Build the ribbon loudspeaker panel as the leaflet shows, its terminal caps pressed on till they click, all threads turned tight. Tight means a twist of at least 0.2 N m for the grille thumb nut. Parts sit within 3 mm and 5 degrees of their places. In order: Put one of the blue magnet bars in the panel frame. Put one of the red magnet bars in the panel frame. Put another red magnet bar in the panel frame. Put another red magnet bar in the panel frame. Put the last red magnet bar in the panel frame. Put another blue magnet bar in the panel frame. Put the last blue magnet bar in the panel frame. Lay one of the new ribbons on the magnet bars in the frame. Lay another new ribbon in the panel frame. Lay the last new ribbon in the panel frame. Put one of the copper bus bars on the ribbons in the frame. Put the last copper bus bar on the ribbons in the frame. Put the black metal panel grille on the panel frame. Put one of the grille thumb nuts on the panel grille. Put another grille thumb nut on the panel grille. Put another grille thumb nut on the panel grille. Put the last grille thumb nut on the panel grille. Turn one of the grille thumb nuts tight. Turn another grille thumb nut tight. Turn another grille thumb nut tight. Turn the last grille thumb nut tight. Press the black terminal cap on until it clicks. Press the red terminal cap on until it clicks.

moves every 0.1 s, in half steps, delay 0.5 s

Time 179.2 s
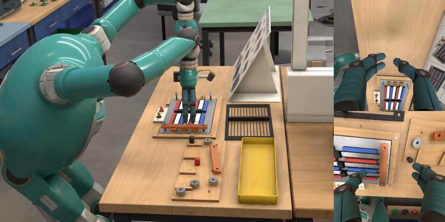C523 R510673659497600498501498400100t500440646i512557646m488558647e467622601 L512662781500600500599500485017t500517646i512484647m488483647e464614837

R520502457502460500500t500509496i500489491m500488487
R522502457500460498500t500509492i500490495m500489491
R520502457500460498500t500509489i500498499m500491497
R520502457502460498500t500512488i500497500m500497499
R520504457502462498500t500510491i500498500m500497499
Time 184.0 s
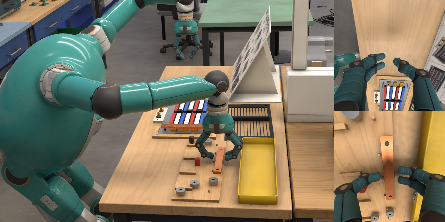C523 R529692611502600500598498482033t500474629i512524630m488524631e456633590 L512662781500600500599500485017t500517646i512484647m488483647e464614837

hold
Ri500495500m500495500
Rt500503500i500495500m500495500
Ri500495500m500495500
Rt500503500i500495500m500495500
R500496500t500499500i500499500m500499500
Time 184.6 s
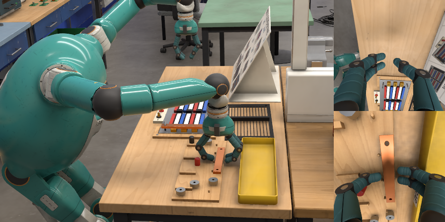C523 R529693611501600500598499483028t500477629i512522631m488522631e456633589 L512662781500600500599500485017t500517646i512484647m488483647e464614837

R498492500t500506496i500494497m500494497
R500486500t500514491i500489493m500488493
R500480500t500518488i500485491m500485491
R500464502t500517489
R498450511500504498500t500520487i500483491m500483491
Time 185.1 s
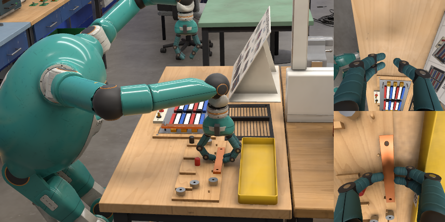C523 R529693611501600500598499483019t500480630i512516631m488516631e456633589 L512662781500600500599500485017t500517646i512484647m488483647e464614837

R494446542500516500500
R491452577500530502500t500521485m500483491e520480518
R489470606500540502500e529484525
R486488621500544500500e537486531
R485494628500546500500
